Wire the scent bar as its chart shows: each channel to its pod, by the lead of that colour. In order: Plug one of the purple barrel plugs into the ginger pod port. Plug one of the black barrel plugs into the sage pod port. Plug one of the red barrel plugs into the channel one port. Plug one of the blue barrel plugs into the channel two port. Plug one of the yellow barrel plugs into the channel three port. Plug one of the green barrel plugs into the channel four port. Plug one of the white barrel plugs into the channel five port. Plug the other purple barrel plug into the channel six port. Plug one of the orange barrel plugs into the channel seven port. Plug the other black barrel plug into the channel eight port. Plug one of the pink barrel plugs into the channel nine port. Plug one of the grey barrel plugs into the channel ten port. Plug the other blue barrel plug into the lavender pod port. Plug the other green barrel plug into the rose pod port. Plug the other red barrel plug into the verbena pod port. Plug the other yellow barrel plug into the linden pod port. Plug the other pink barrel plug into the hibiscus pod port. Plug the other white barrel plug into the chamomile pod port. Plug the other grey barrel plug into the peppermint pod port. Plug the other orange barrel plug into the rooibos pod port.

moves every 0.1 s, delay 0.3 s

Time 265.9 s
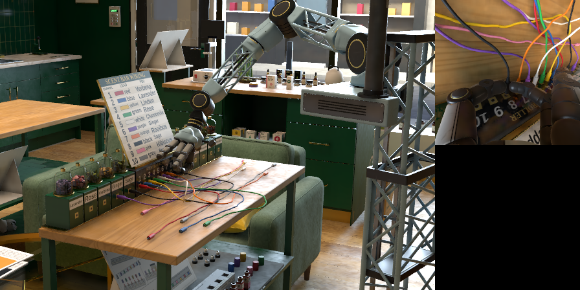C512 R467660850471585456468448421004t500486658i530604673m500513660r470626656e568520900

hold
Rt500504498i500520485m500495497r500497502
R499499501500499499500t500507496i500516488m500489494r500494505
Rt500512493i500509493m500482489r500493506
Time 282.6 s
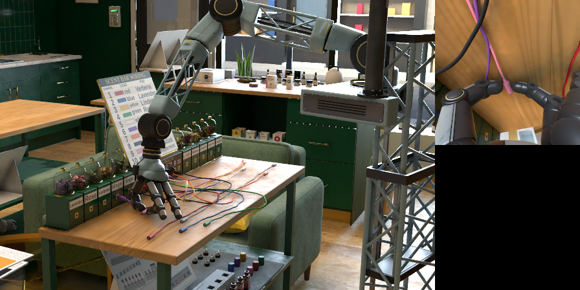C512 R446669760491598482570494428016t500479657i530625657m500519660r470625657e509514824

R503503502t500504501m500495500
R503504502m500495500
Rt500503501m500495500
Rt500499501m500499500
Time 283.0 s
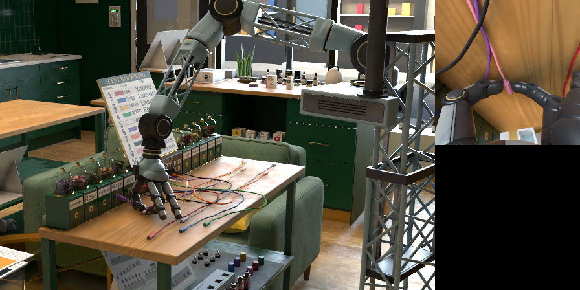C512 R446669760490598482570494428014t500480657i530625657m500517660r470625657e509514824

Rt500502499i500497503m500494497r500497503
Ri500495504r500495504
R502503500i500495504r500494505
R502499500t500503500i500496503m500496498r500495504
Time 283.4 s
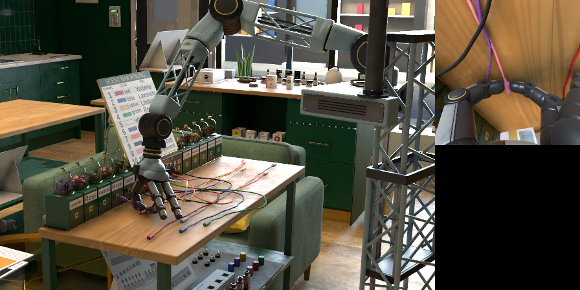C512 R447669760490598482570494429009t500482657i530625657m500514660r470624657e509514824

R502496500i500495504m500495498r500496503
R502491500t500504499i500494504m500494497r500496503
R501488500t500505498i500495504m500493497r500496503
R500484500i500495504r500495504
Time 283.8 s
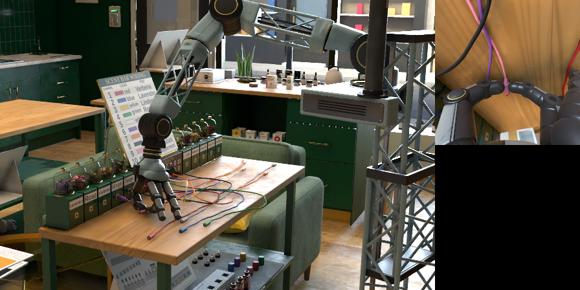C512 R447669760491598482570494429005t500483657i530619662m500511659r470618663e509513825

R500483500t500506498i500494504m500492496r500493505
R500482500t500506497i500492505m500490495r500492505
R501485500t500507497i500492505r500492505
R500490501i500492505m500489494r500492505e503495506
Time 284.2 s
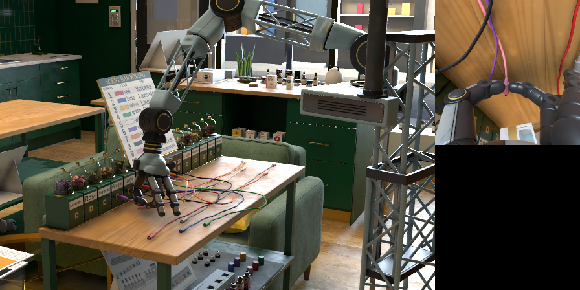C512 R447664760491598482570493429005t500483657i530613666m500511659r470613666e510511825

Rt500508496i500492505m500488494r500492504
Ri500492504r500494503
R500500499m500488493r500495502
Ri500496502r500496502
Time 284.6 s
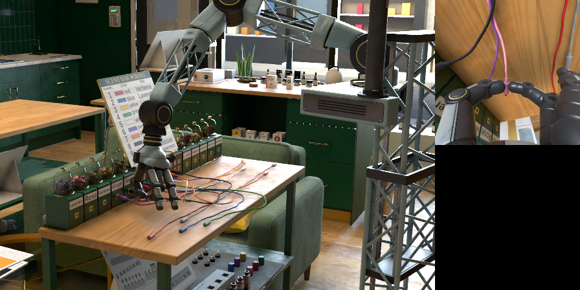C512 R447659761491598482570493429004t500484658i530602673m500511660r470602673e512507827

hold
hold
R501489502499502500500i500498501r500498501
R502476504499504499500
R504462509498508498500t500509495m500487492
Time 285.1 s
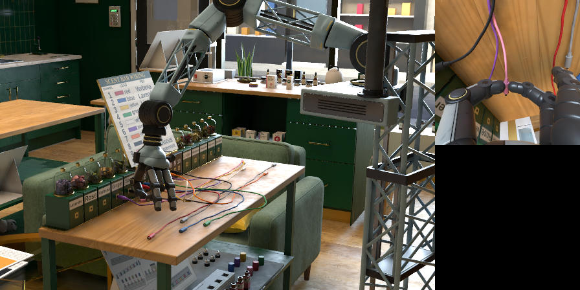C512 R447659760491598482570493429004t500484658i530596676m500511660r470596676e512507827

R508457514497512496500t500508496m500488493
R513456525496515495500t500510494m500485491
R518460533495516494500t500511493m500483489
R523472543494517494500t500513492m500480487
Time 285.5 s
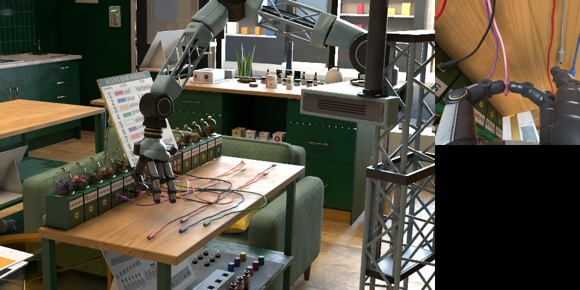C512 R448651762491598481565491425004t500484658i530595676m500511660r470595676e514500830

R526485549493517494500t500514491m500479486
R527497554493517495500t500515491i500501499m500477485r500501499
R526502555493518496500r500502499
R525507555493518496500t500516490i500502499m500476484
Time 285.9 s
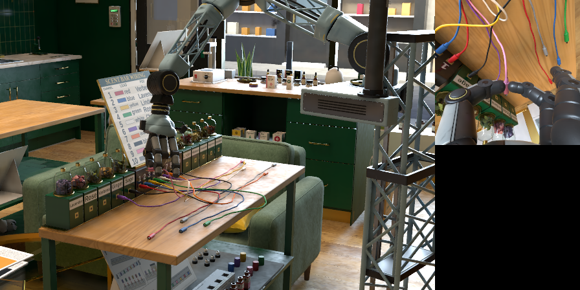C512 R456635776493597476544481412004t500484658i530595677m500511660r470595676e528487846

R523510555493517496500i500501500m500477484r500501500
R522513555493517496500t500515490i500499500m500477485r500499501
R520514555493517497500t500512493i500495502m500482489r500495502
R521515554493517498500t500509494m500486492
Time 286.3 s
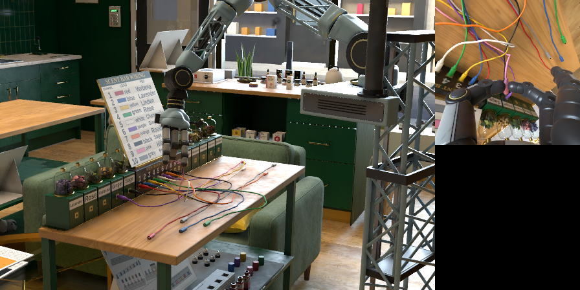C512 R466636798491595469520471406004t500484659i530596676m500511660r470596675e541487865

R520515554493517499500t500509495i500498501m500487493r500497501
R519517554493517499500t500510494i500501500m500485491r500501500
R515518554493517500500i500501500r500501500
R509523553493517500500
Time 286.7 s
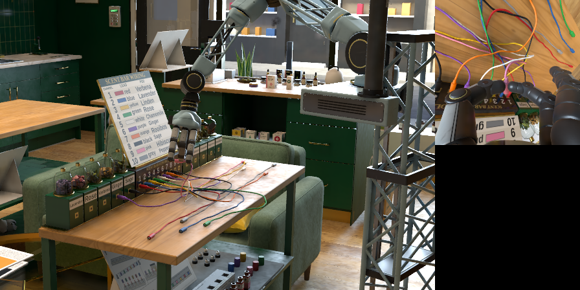C512 R472640817487592463499463407004t500484659i530593677m500511660r470593677e551491878

R503526550493516501500t500512493m500482489r500501499
R496527543494513501500t500513491i500501499m500480487
R491525534496510501500t500515490m500478485
R489521524498506501500t500514491m500478486
